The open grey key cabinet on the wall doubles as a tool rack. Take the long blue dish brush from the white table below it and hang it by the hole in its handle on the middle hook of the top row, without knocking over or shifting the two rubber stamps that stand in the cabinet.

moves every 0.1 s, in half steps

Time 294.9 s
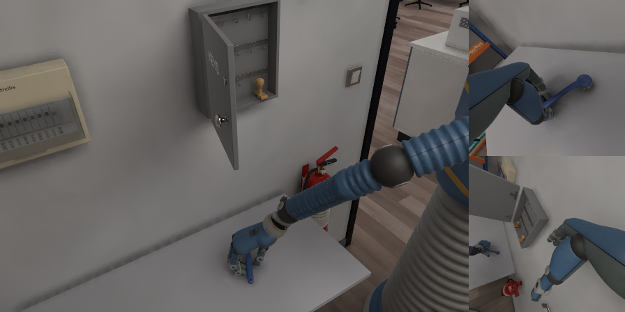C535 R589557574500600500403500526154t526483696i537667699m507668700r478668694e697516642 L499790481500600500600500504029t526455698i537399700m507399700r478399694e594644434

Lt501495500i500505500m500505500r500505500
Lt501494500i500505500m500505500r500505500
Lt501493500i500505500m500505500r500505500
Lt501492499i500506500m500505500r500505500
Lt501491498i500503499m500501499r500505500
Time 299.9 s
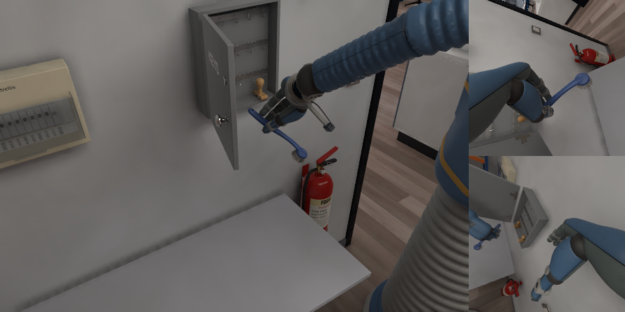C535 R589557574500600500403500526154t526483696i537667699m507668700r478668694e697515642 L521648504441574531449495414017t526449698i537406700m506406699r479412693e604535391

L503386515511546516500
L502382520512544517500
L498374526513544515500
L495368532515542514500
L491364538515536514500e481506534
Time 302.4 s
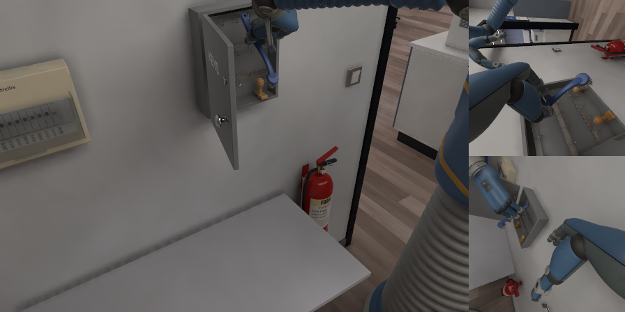C535 R589557574500600500403500526154t526483696i537667699m507668700r478668694e697515642 L511589534450555567418494443017t525449698i536406700m507406699r478412693e601532408

hold
hold
L497500500502504501500
L490502503502508501500
L487506507
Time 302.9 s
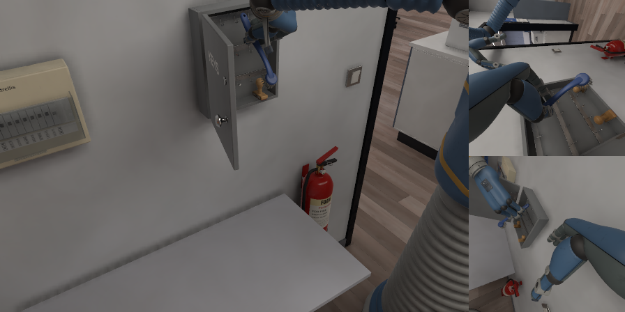C535 R589557574500600500403500526154t526483696i537667699m507668700r478668694e697515642 L510589534451555568416494445017t525449698i536406700m507406699r478412693e600533409

L486506515
L490508520
L492508519
L495510516
L496510515
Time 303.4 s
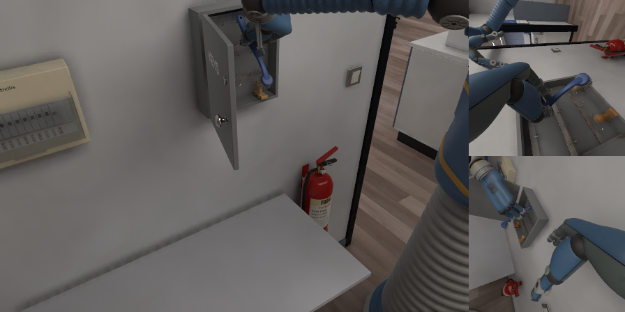C535 R588557574500600500403500526154t526483696i537667699m507668700r478668694e697515642 L507592538452555569416494446017t525449698i536406700m507406699r478412693e597536414

L495510514502500501500
L495512514503500502500
L493518512509500507500
L493522515517498511500
L491526518525498517500
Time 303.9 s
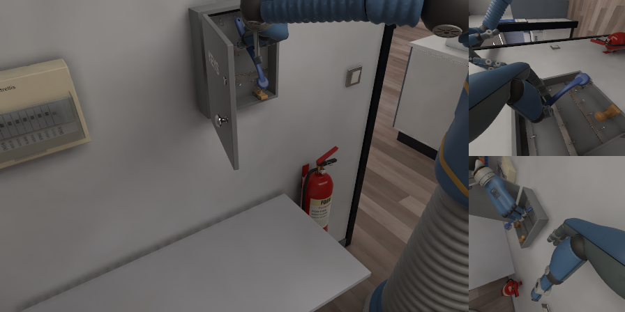C535 R588557575500600500403500526154t526483696i537667699m507668700r478668694e697515642 L505595542450549571416494446017t525449698i536406700m507406699r478412693e595540414

L490528520531500522500
L491528518534502524500e464602459
L491524518533502523500e459632455
L493518515531500519500e458646460
L494514511525500517500e463648469
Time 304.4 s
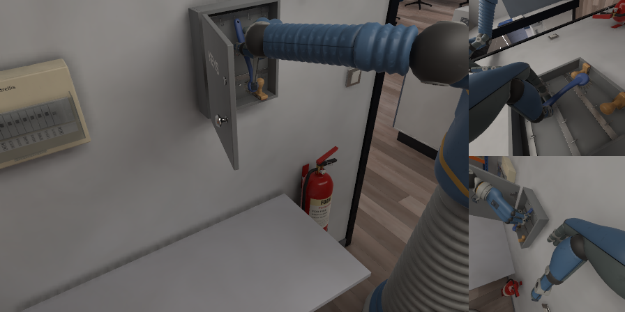C535 R588557574500600500403500526154t526483696i537667699m507668700r478668694e697516642 L502600547444525579417493444017t525449698i536406700m507406699r478412693e589558403

L495510509522502514500e471636485
L495508506520502513500e475632496
L496506505515502509500e482606506
hold
hold
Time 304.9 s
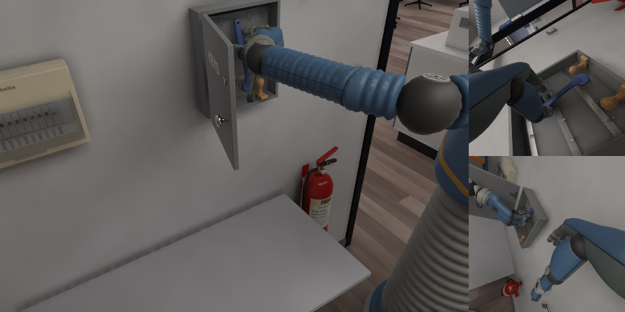C535 R588557574500600500403500526154t526483696i537667699m507668700r478668694e697516642 L500601548443512581418493444017t525449698i536406700m507406699r478412693e586580398

hold
hold
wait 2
Lt499468489i500521492
L506494499
hold
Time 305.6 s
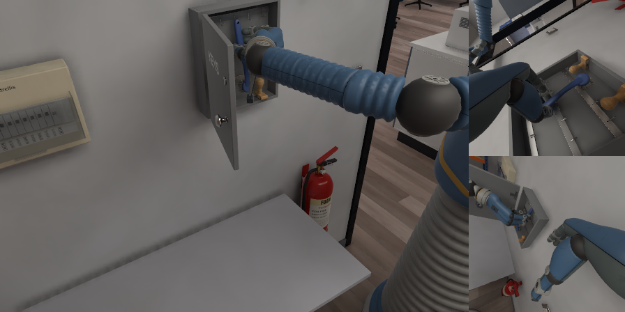C535 R588557574500600500403500526154t526483696i537667699m507668700r478668694e697516642 L501601548443512582418493444017t525449698i537406700m507406699r478412693e586581398

hold
hold
Lt500470490i500520493
Lt500485496i500510497m501505498r500501500
Lt499500500i499500500m500499500r500499500
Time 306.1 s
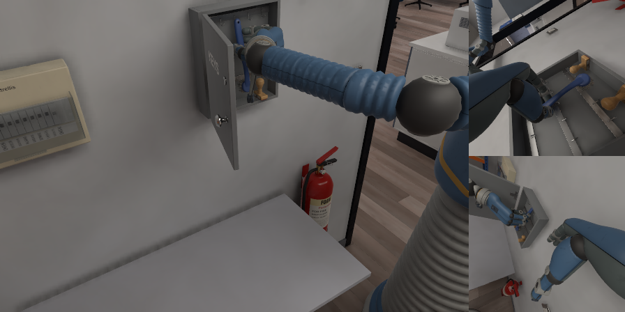C535 R588557574500600500403500526154t526483696i537667699m507668700r478668694e697516642 L501601548443512582418493444018t525450698i537406700m507406700r478412694e586581398

Lt500501500i499498500m500498500r500498500
L504496501t500502500i500497500m500497500r500497500
Lt500503500i500496500m500497500r500496500
Lt500507500i500491500m500491500r500488500
Li500492500r500488500
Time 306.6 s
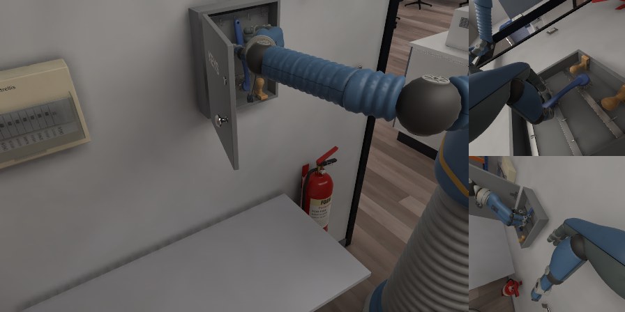C535 R588557574500600500403500526154t526483696i537667699m507668700r478668694e697516642 L501601549443512582418493444033t525456698i537397700m507397700r478402693e586581398

Lt501502500r500489500
Lm500498500r500494500
hold
hold
Lt501499500m500501500
L507498491t501506500i500494500m500494500r500494500
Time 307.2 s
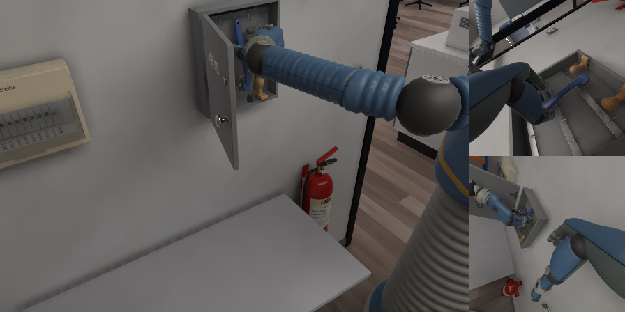C535 R588557574500600500403500526154t526483696i537667699m507668700r478668694e697516642 L501601549443512582418493444037t526457698i537394700m507394700r478393693e586581398

L514498478e501524493
L526496460e505538471
L535496441e514546450
L546494422e521550430
Re484504498 L557496405e532542416
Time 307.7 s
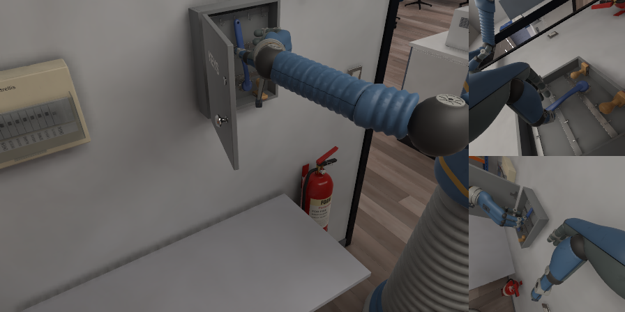C535 R589557574500600500403500526154t526483696i537667699m507668700r478668694e697516642 L507601539443512581418493443049t526463698i537389700m507388700r478388693e589586388

L564494392
L567496388
L561500398
L549496417
L535498446
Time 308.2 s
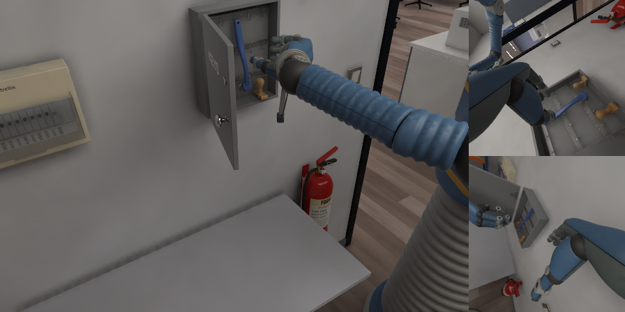C535 R589557574500600500403500526154t526483696i537667699m507668700r478668694e697516642 L518601518442511581418493443049t526463698i537389700m507388700r478388693e599589366

hold
hold
L505496504
hold
hold
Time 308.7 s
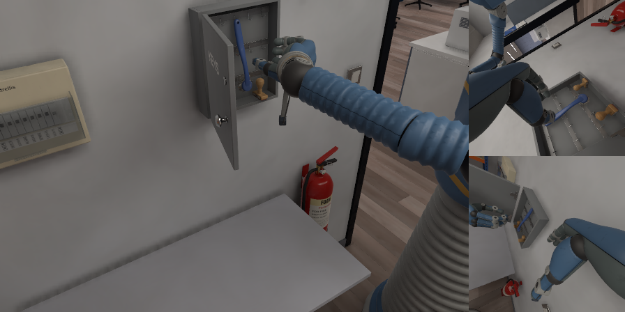C535 R588557574500600500403500526154t526483696i537667699m507668700r478668694e697516642 L519601516443512582418493444049t526463698i537389700m507388700r478388693e601590363

hold
hold
L504496501
hold
hold
hold
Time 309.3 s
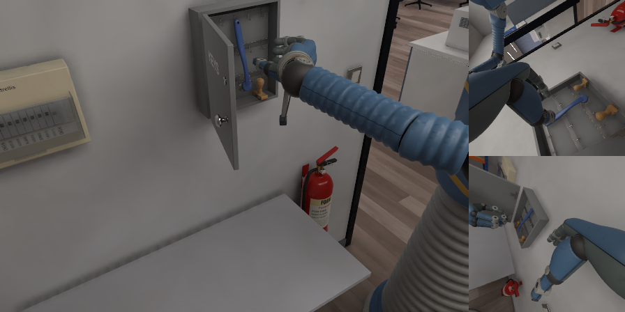C535 R588557574500600500403500526154t526483696i537667699m507668700r478668694e697516642 L520601516443512582418493444049t526463698i537389700m507388700r478388693e601590363

hold
hold
hold
hold
L504496501
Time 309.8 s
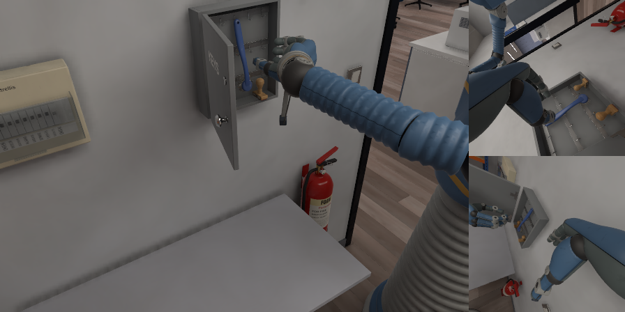C535 R588557574500600500403500526154t526483696i537667699m507668700r478668694e697516642 L520601516443512582418493444049t526463698i537389700m507388700r478388693e601590363

hold
hold
hold
hold
hold
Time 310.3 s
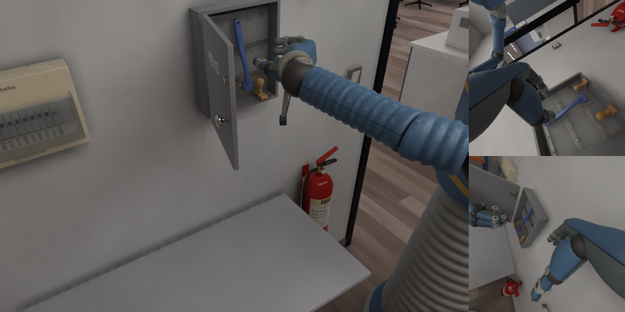C535 R588557574500600500403500526154t526483696i537667699m507668700r478668694e697516642 L520601516443512582418493444049t526463698i537389700m507388700r478388693e601590363

done
